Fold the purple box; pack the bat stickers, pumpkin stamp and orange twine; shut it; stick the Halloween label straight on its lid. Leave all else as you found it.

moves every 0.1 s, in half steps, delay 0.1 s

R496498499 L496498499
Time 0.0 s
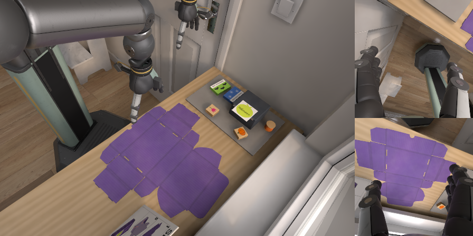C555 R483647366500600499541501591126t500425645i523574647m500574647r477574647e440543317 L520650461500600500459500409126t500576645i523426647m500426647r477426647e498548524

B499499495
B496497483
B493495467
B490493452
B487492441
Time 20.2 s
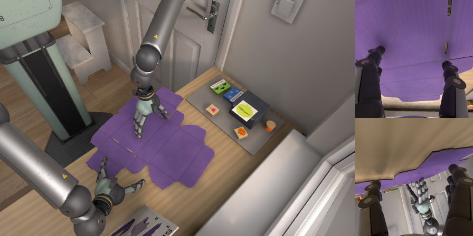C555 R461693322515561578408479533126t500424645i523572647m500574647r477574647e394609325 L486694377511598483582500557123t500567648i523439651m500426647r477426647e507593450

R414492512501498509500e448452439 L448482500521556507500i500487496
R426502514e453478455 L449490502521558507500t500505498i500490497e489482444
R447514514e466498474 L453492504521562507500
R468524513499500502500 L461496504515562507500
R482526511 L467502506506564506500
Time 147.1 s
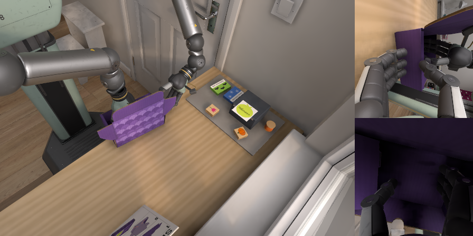C555 R464695379516598491435503424090t500452647i523559649m500559649r477559649e410587338 L495689399437540433456411487023t500519644i523479647m500479647r477478647e502599491

R493500496t500502499i500503499m500503499r500503499 Lt500490496
R493502496t500496499i500503499m500503499r500503499
R493502496t500494500 Lt500491497
Lt500492497
hold
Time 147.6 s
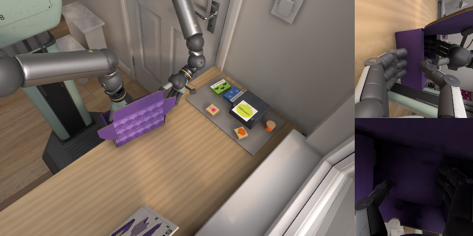C555 R463695378516598491435504424089t500447645i523554647m500554647r477554647e410587337 L495689399437540434456411487023t500519644i523479647m500479647r477478647e502599491

Lt500493498
Lt500493498
Lt500493498
Lt500494498
hold
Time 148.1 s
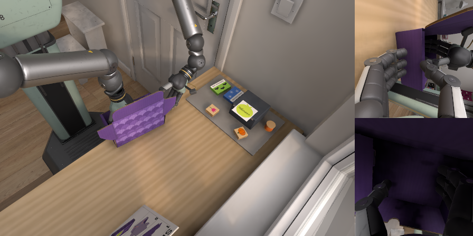C555 R463695378516598491435504424089t500446645i523553647m500553647r477552646e410587337 L495689399437541434456411487025t500521644i523479647m500479647r477478647e502599491

R499500497 Lt500494498
Lt500494499
Lt500494499
Lt500495499
hold
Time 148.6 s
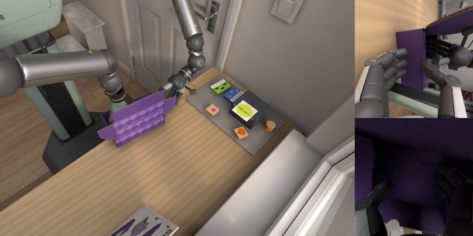C555 R463696378516598491435503424089t500446645i523553647m500553647r477552646e410587337 L495690399437541434456411487026t500522645i523479647m500479647r477478647e502599491

hold
hold
R500498494490506492500
R503498484479510487500
R506500483481508487500 Lt500495499
R507498483486504491500e505508510
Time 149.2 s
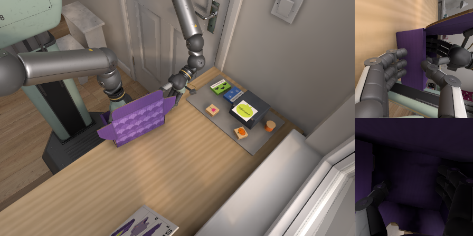C555 R463695376520597483433501426089t500446645i523553647m500553647r477552646e411586339 L495690399437541434456411487026t500523645i523479647m500479647r477478647e502599491

R509498484492500493500e497514497
R509498484497496495500e491516489 Lt500495498
R510498482499494496500
R509498484501494496500
R509498486501494496500 L497502501
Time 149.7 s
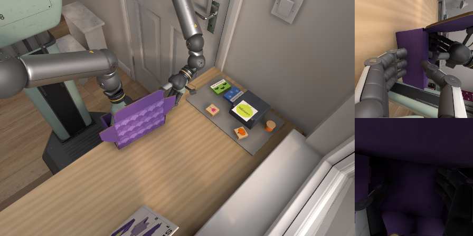C555 R466695372526594477433500425089t500446645i523552646m500553647r477552646e410589338 L495690399437541434456411487027t500523645i523479647m500479647r477478647e502599491

R508494488t500499500i500501500r500501500
R499478497503504497500
R487458508507512498500t500498500i500502500m500502500r500502500
R486446512504514499500t500497500i500503500r500503500 Lt500496499
R491446510500510500500t500498500i500501500r500501500
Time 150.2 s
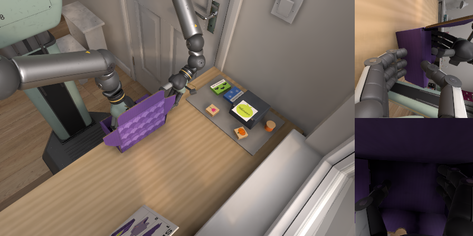C555 R467691370528594479432504427090t500445645i523553646m500553647r477553646e408586334 L495690399438541434456411487026t500523644i523479647m500479647r477478647e502599491

R499460510t500496500i500504500m500504500r500504500
R504480508499502502500t500499500i500501500m500501500r500501500 Lt500496500
R506490506t500496500i500504500m500504500r500504500
R506494508t500499500i500501500m500501500r500501500
R506496508t500496500i500504500m500504500r500504500 Lt500496500
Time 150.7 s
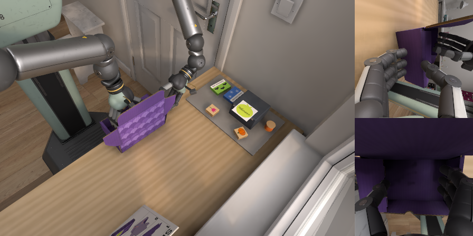C555 R467682373526594478429503430096t500442645i523556647m500556647r477556647e410581336 L495690399438541433456411487027t500523645i523479647m500479647r477478647e502599491

R506498508t500499500i500501500m500501500r500501500 Lt500496499
R506496508500502500500t500496500i500504500m500504500r500504500
R506496508t500499500i500501500m500501500r500501500
R506496506497500501500t500495500i500504500m500504500r500504500
R506498506t500493500i500506500m500506500r500507500 Lt500497499
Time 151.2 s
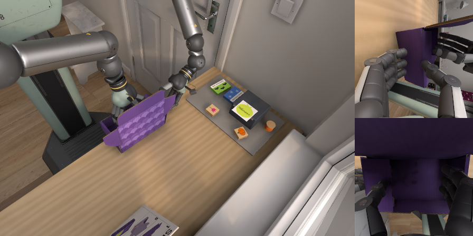C555 R470681375526594478428503431103t500439646i523560647m500560647r477560647e411581339 L495690399438541433456411487027t500523645i523479647m500479647r477478647e502599491

R503498505t500491500i500508500m500508500r500508500
Rr500506500
hold
Ri500501500m500501500
L496500499
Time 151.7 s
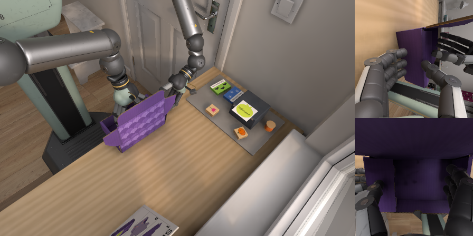C555 R471681376525594477428502431121t500430645i523568647m500568647r477569647e412581341 L495690399438541433456411487027t500523645i523479647m500479647r477478647e502599491

R491500501500502500500t500497500i500503500m500503500r500503500 L496488499
R485502501497504501500t500498500i500502500m500502500r500502500 L496478499
R482502503497506503500t500495500i500505500m500505500r500505500 L492476491500502500500
R482504503497506503500t500496500 L487482483t500501500
R486514498 L483488480500504500500t500502501
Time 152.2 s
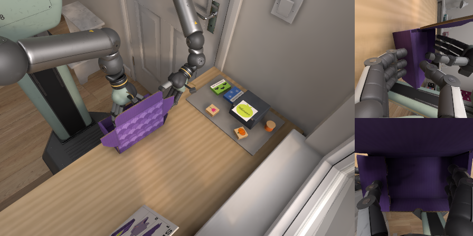C555 R468682376523594475426500433126t500425645i523573646m500573647r477573647e413582342 L494686398437541434456411487024t500520644i523479647m500479647r477478647e502597492

R490526497 L482490477t500503501
R494530498 L488494486
R497538501t500501500 Li500502500
R506546508t500503500 L494498494
R512552514t500505501 Li500504499
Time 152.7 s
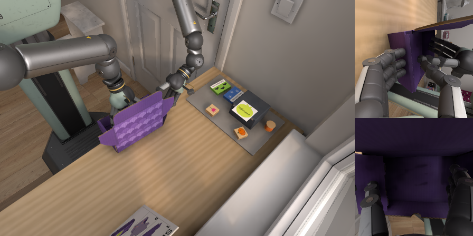C555 R467686375527593476425505434126t500418643i523574647m500574647r477574647e412584340 L492685395437542435455412486029t500523645i523475647m500476647r477477647e502597491

R515556518t500509503 Li500506499m500504500r500502500
R513558519t500513506 Li500508499r500504500
R512556516t500518508r500497501 Li500508499m500506500
R501500498497500501500t500520509 L500500500500500500500i500509499m500506499
Rt500522510r500497501 Li500509498m500507499r500504499
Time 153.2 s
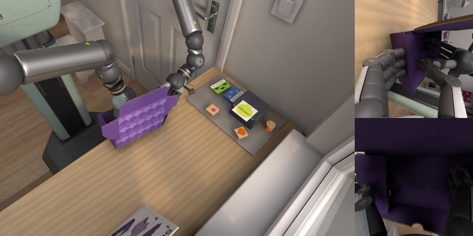C555 R470688378533593482425514435126t500416640i523574647m500574647r477575646e410587338 L493685396437543435455412486029t500523645i523475647m500476647r477477647e502597491

Rt500517507 Li500505499m500503499
Rt500515506 Li500499500m500499500r500500499
Lr500499500
R494510500 Li500499500
R494508498t500512504 Li500499500m500499500
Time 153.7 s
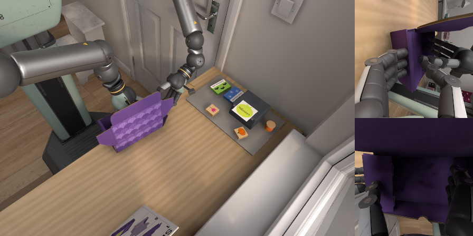C555 R471687377534592482425515435126t500426645i523574647m500574647r477574647e409586336 L493685396437543435455412486027t500523645i523479646m500479647r477479646e502597491

R494506498
R494504498 Li500499500
R494504498t500511504
R494502498
R494502498t500510504
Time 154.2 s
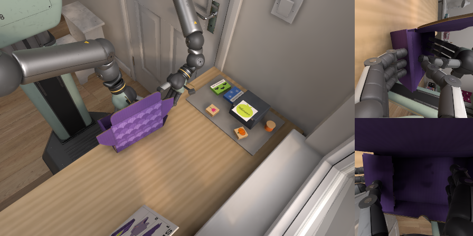C555 R471686377533593481425514435126t500426646i523574647m500574647r477574647e410586337 L493685396437543435455412486027t500523645i523479646m500478647r477479646e502597491

R494502498
R494500498t500508503
R496500499t500507502m500499500
R494502494501496498500t500501500i500499500
R490504486507490485500t500504501i500496501m500496501r500496501
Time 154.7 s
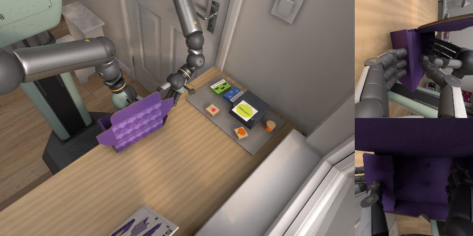C555 R471685378533593481426513435126t500429647i523574647m500574647r477573647e410585337 L493685396437543435455412486027t500523645i523478646m500478647r477479646e502597491

R487508483514488477500t500508502i500493502m500494502r500493502
R487510483516490476500t500514504i500491503m500491503r500491503
R485512487516492476500t500510503i500494502m500494502r500494502
R488512492518496478500t500499500i500501500m500500499r500501500
R491508495513498485500t500489496i500506498m500506498r500506498
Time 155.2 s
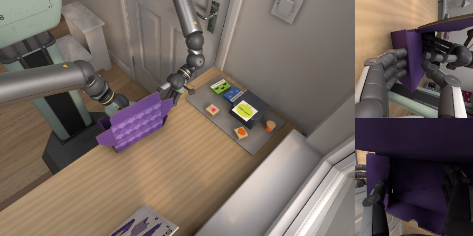C555 R468689374551586496436535432109t500439650i523566649m500566649r477565649e398588322 L493685396437543435455412486027t500523645i523478646m500478647r477479646e502597491

Rt500487495i500507497m500507497r500507497
R497502501i500505498r500506497
R497502501501500498500m500503499r500507498
Rr500507498
hold
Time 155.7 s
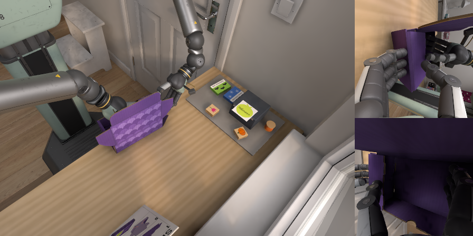C555 R468689374555583499438541433126t500426645i523573647m500573646r477570648e393590317 L494685396437543435455412486028t500523645i523478646m500478647r477479646e502597491

Rr500507497
Rr500507497
Rr500508497 L497498497500502500500
L493498489500506500500
L492498487498508499500
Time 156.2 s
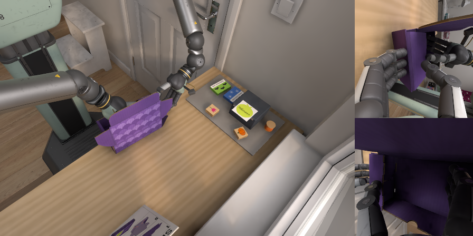C555 R468689374555583499438541433126t500425645i523573647m500573646r477573646e393590317 L493685395437543435455412486028t500523645i523478646m500478647r477479646e502597491

L490498486497508501500
R498502499 L490498486499508502500
Rr500503499 L490498486500508500500
Rr500502499 L491498489
L493498496500502500500
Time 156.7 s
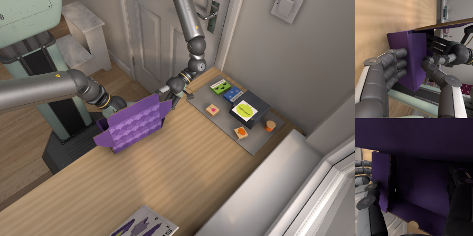C555 R468689374555584499438540433126t500425645i523573647m500573646r477576646e393590317 L491685392432542440455411490028t500523645i523478646m500478647r477479646e504598485

Rr500501499
hold
Rr500501500
Rr500500501 Li500501500
hold
Rr500499500
Rr500499500 L496498499
Rr500499500 Li500502500
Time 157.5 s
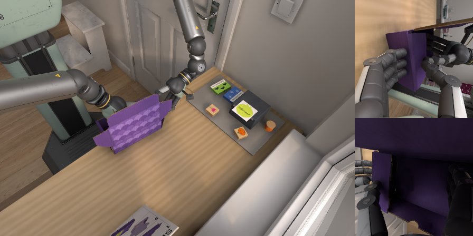C555 R468689374555584499438540433126t500425645i523573647m500573646r477575646e393590317 L491685392432541440455411490028t500523645i523478647m500478647r477479646e504598484

hold
Rr500498500
Rt500502500i500498500m500498500r500496500 L496498499
R496502499t500505502i500498501m500497501r500496502 L493498496500502500500i500502500
R494502498t500513504i500494502m500493502r500492503 L489498490
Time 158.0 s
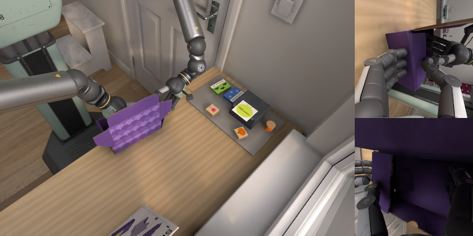C555 R468689374555584499438540433126t500426645i523572647m500572647r477574645e393590317 L491685391432541440455411490028t500523645i523478647m500478647r477479646e504598484

R494502498503500497500t500523505i500489503m500489503r500487504 L487498489500502500500
R495504496504500495500t500522504i500489503m500489503r500487504 L489498490
R495504496t500530503i500485503m500485503r500481505
R496506499t500526500i500486502m500486502r500482504
R497508501500498500500t500521499r500484502 Li500500501
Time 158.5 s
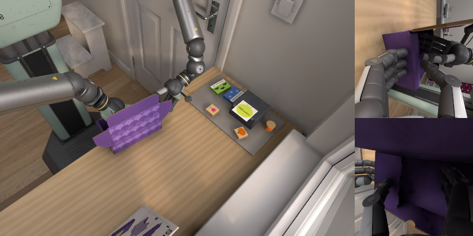C555 R467689372556583500438541433087t500453650i523558651m500557650r477562649e391590316 L489685390431542441455411491028t500523645i523479647m500478647r477479646e504598483

R497510501496498505500t500514497i500492499m500492499r500488500 Li500500501
R499510502493498508500t500510496i500493498m500493498r500490499
R499510502489498513500t500507496i500493498m500493498r500492499 Li500499500
R501512504486498517500t500498497i500498498m500498498r500497498
R504512506484500518500t500488500i500505499m500505499r500503499 Li500499499
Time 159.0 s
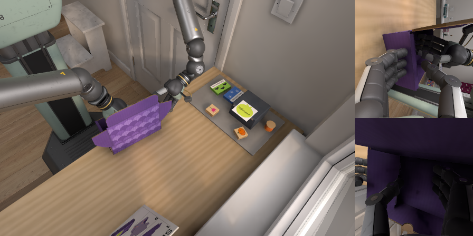C555 R467692372548588495437531429054t500472647i523544649m500544649r477545649e395590320 L489685389431542441455411491028t500523645i523479647m500478647r477478646e504599483

R503508505490500511500t500480501i500509499m500509499r500508499
Rt500479501i500510499m500510499r500511499
Rt500481500i500508499m500509499r500511499
R494502498500502500500t500486499i500506499m500507499r500511499
Rt500489498i500505499m500505499r500510499
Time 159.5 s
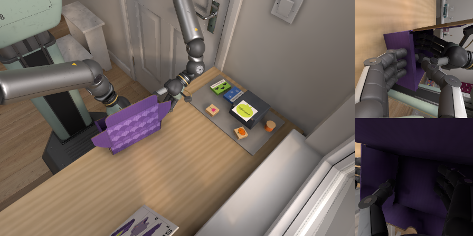C555 R467693373542590490435522427085t500452647i523554648m500554648r477549648e402589326 L489685389431542441455411491028t500523645i523478646m500478647r477478646e504599483

Rt500491498i500504499r500509499 Lm500501500
Rm500502499r500509499
Rt500494499
Rt500494500i500502500m500502500
hold
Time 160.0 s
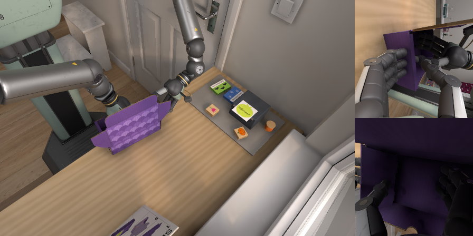C555 R467693373541590490434522428096t500444646i523558647m500558647r477552647e402589326 L489685389431541441455411491027t500523645i523478646m500479647r477478646e504599483

hold
Rr500508499
Rt500497499
hold
R501506503494500504500
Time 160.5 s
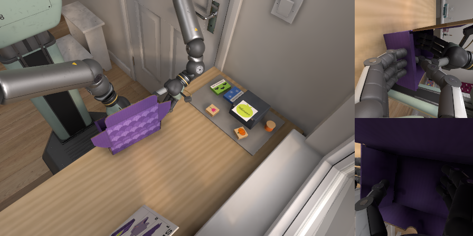C555 R467693373541590490434522428101t500442646i523560647m500560647r477553647e402589326 L489685389431541441455411491027t500523645i523478646m500479647r477478646e504599483

R504512506487500513500i500499500m500499500r500506500
R508514509484502516500t500496500i500502500m500502500r500508500
R508514509485502514500t500496500i500500499m500499500r500505500
R506512506491502510500t500495500i500502500m500502500r500508500
R505508504494502504500t500494500 L498498499
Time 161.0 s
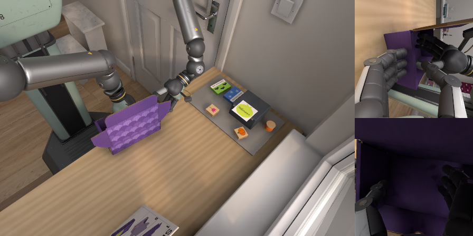C555 R469695375530593479432506427103t500440646i523560647m500560647r477558647e409590337 L489685390431541441455411491027t500523645i523478646m500479647r477478646e504599483

R506506506497502501500t500492499i500503500m500503500r500509499
R506506506497502501500t500487498i500506500m500506500r500512499
R506504506t500484497i500506500m500506500r500513498
Rt500483496r500511498
Rt500483495r500505499 Lm500499500
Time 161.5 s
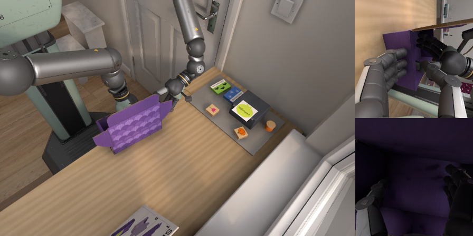C555 R471696375528593476431502428112t500437647i523567647m500567647r477571646e412591342 L490685390431542441454411491027t500523645i523478646m500479646r477478646e504598483

R501500504t500485495r500497501
Rr500495501
Rt500486495r500494501 Lr500500501
Rr500493501
Rr500493502
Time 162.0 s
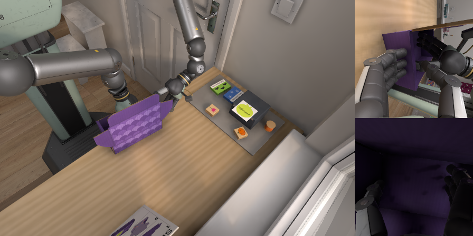C555 R470696375528593476431502428118t500432645i523568647m500568647r477572645e412591342 L490685390431542441454412490027t500523645i523478646m500478646r477478646e504598483

Rr500493502 Lm500499501
Rr500493502
Rr500492502 L493504496497502501500
L493516496
Rr500492503 L493522496m500501500
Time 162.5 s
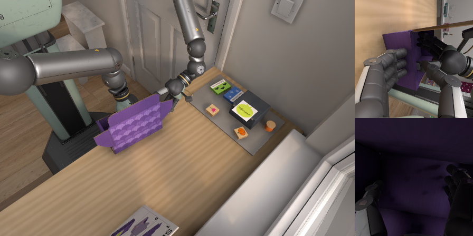C555 R470696375527593476431501428120t500430645i523568647m500568647r477570646e412591342 L490686390430542442454411491028t500523645i523478646m500478647r477480646e504598482

L491518495
L490514497r500497502
Rt500491497 L490516497498500499500r500495502
Rr500492502 L490518497t500498499
L490518497t500496499r500495503
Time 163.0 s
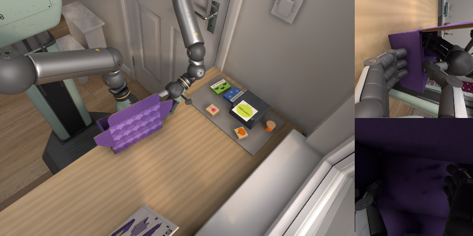C555 R470696375527593475431500428120t500430645i523568647m500568647r477569646e412591343 L490690390430541441454411492031t500528646i523478646m500479647r477481646e504601480

Rt500492497 L490520497t500493498m500499500r500496502
Rr500492502 L490522499t500490498
Lt500487497m500495502
L488516498t500484497m500494503r500499500
Rt500493497 Lt500482496m500495502
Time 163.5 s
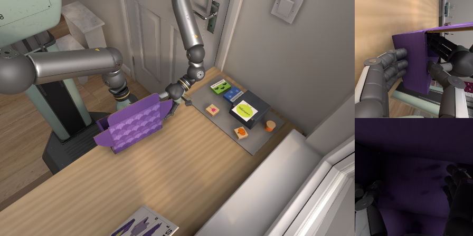C555 R470696375527593475431500428121t500429645i523568647m500568647r477568647e413591343 L490692390431541441454412492036t500533646i523478646m500480646r477478647e504602479

Lt500480496m500496502
L489514501t500478495i500500501
Rt500493498 Lt500477494m500498501r500499500
Rt500495498 Lt500475493
R499500504503502497500t500501500r500498501 Lt500474493m500500501
R496502501501502498500t500511503i500495502m500495502r500494502 Lt500472492
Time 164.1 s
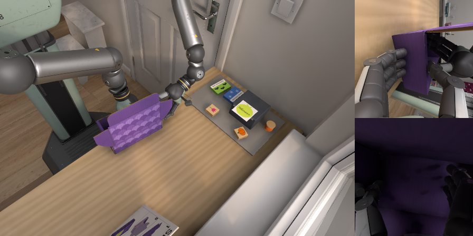C555 R470696375527593475431501428120t500430645i523568647m500568647r477568647e413591343 L490692389431542441453412492038t500532646i523478646m500476647r477477647e504602479

R494506498494500504500t500524505i500488503m500488503r500487503 Lt500471491m500501500r500501500
R495514496487500513500t500536503i500481503m500482503r500480503 Lt500470491
R498514499490500511500t500533501i500483502m500484502r500481503 L494510500t500469490m500502499r500502500
R495512496t500527499i500488501m500488501r500485502 L496500501t500468489m500503499
Rt500521498i500494499m500494499r500491500 L501490503501502503500t500468489m500505499r500504500
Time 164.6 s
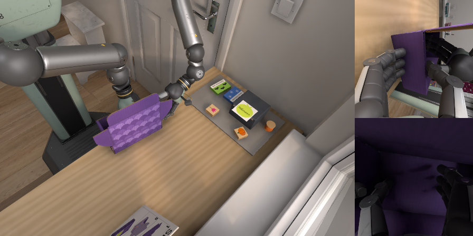C555 R471696376522593470431493428082t500451648i523550650m500551650r477554649e415591349 L490691389431542441453412492037t500529646i523476647m500474648r477475647e504602479

Rt500509499i500500499m500499499r500496500 L507482504t500469488i500505500m500506499r500506499
Rt500494499i500506498m500505498r500502499 L518474510501500503500t500470487i500508499m500508498r500508498
R497512497497500501500t500486499i500509498m500509498r500507499 L527472521507498504500i500509499m500508498r500509498
Rt500483499i500509498m500510498r500509499 L532476531524490504500t500487491i500500499m500499499r500499499
Rt500481499i500508499m500508499r500509499 L530474537543480503500t500510504i500499499m500499500r500499500
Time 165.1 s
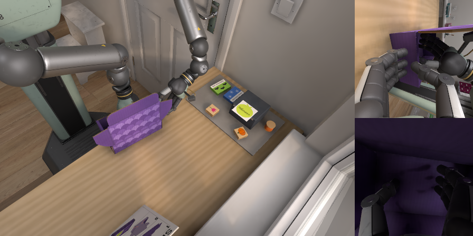C555 R470697375520593469431491428072t500462647i523553648m500552648r477552648e415592349 L494686392431545443455412486002t500501636i523480647m500481646r477481646e505598481

R506510489t500482499i500494499m500494499r500494499 L533474542556474503500t500521509m500498501
R518510476497496501500t500485498i500496499m500495499r500495499 L532474544560472503500t500522510
R521510473497494501500t500483497i500499499m500499499r500499499e499510502 L526480531548478501500t500517505i500498500m500499500r500499500
Rt500481497i500507500m500507500r500507500e499516504 L511492512t500513502i500495500m500495500r500495500
R504508493t500478497i500510500m500511500r500513500 L502498501t500512501i500492500m500492500r500492500
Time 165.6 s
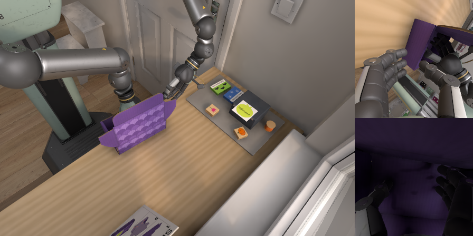C555 R473697371522593470433492426089t500446645i523553647m500553647r477553647e414592347 L502680403442567454465428440025t500521644i523478646m500478646r477478646e504588488

Rt500479496i500510500m500509500r500514499 L498500499500500500500t500510500i500493500m500492500r500492500
Ri500509500r500513499 Lt500507500
Ri500507499
Rt500496499i500505499r500499500
R496502499t500500501r500496501
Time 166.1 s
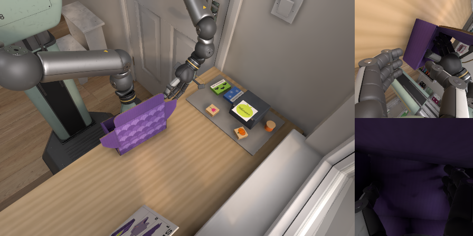C555 R473698371521593470433491426120t500425641i523564647m500563647r477568646e414593347 L502680402441567454465428440044t500532644i523470646m500470646r477470646e505588488

R497498501500500500500t500502502r500495501
Rt500505503r500494501
Rt500507503i500499500
Rt500508503i500497500r500495500
Rt500510503
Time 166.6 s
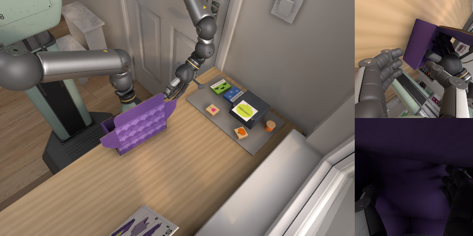C555 R474697371522593470433492426119t500426643i523566646m500563647r477564646e414592347 L502680402441567454465428440045t500532644i523470646m500470646r477470646e505587488

R497502497t500511503
R501502490t500512503 L503494505511494499500
R508504482498498499500t500512503r500498501e497510497 L509490511521488500500
R512506477t500511503e494516494 L512488514527484500500
R512508475498498499500t500510503r500500501e492522493 L514488515530482499500t500501500i500498500m500498500r500498500
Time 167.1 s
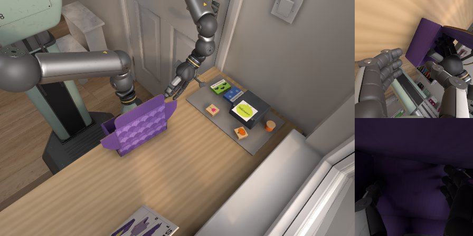C555 R475697370523593471434493425112t500433644i523563646m500563647r477562646e414593346 L504679404444571458469435431045t500532644i523470646m500470646r477470646e505586489

R519508468498496499500t500510502 L518484516533468496500t500502500i500497500
R526508460498494499500 L524480518537450489500i500498500
R529508457498494499500 L528478518538440485500t500504500i500495500m500496500r500496500
R531508457497494501500r500496501 L529478514541438484500t500502500i500499500m500499500r500499500
R532508454497494501500r500495501 L529478509541438484500t500504500i500496500m500496500r500496500
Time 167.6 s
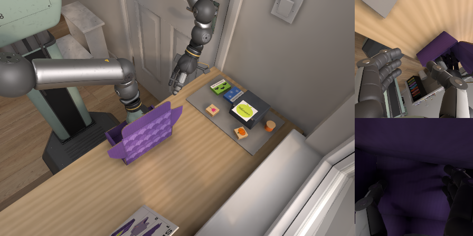C555 R482697362525593473438494422108t500437645i523563646m500563647r477566646e412594343 L511675409467588465501463407050t500534644i523467646m500467646r477467646e502583495

R529506455496494499500 L529478509541438484500t500502500i500499500m500499500r500499500
R512490468t500506501r500494502 L529480509541438484500t500505500i500495500m500495500r500495500
R492466485497500501500t500504501i500498501 L530480510541438484500t500501500i500499500m500499500r500499500
R479436500t500499500i500498501m500499500r500498501 L530482510536440486500t500504500i500496500m500496500r500496500e522478440
R471416505t500502500i500495501m500497500r500499500 L530484512529442488500t500501500i500499500m500499500r500499500
